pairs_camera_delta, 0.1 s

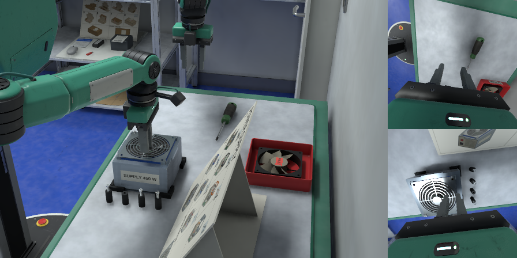R -117 39 1212, 2 86 52, -19 51 -84, 18. L -2 -193 1478, 0 86 51, 98 11 -19, 42. Base. Camera 795, 0 -86 -52

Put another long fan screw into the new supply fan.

R: position x=+15 y=+21 z=-34 rotation rx=-0.5 ry=-21.5 rz=-13.1 | L: position x=+0 y=+0 z=+0 rotation rx=+0.1 ry=+0.0 rz=+0.0 | base forward=+0 left=+0 turn_left=+0.0
